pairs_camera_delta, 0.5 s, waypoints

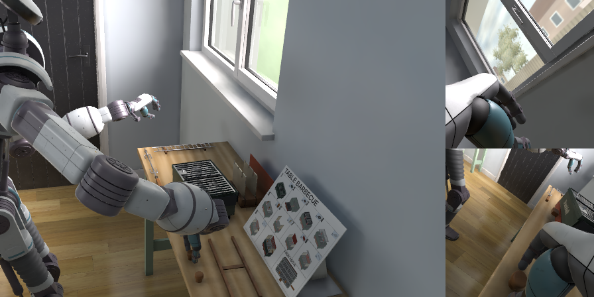R -109 362 1612, -7 90 42, -40 -42 82, 26, tips 21 25 153, 22 90 155, 8 54 93. L -352 -188 2365, 34 38 86, -41 88 -23, 24, tips 22 -36 153, 30 -80 155, 6 -81 155. Base. Camera 1053, 7 -90 -43

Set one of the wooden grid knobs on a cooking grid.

R: position x=+0 y=+0 z=+0 grip=-15 thumb thumb_x=+0 thumb_y=+10 thumb_z=+0 index index_x=+1 index_y=-9 index_z=+0 middle middle_x=+0 middle_y=+0 middle_z=+0 | L: position x=+0 y=+0 z=+0 thumb thumb_x=+0 thumb_y=+0 thumb_z=+0 index index_x=+0 index_y=-1 index_z=+0 | base forward=+0 left=+0 turn_left=+0.0
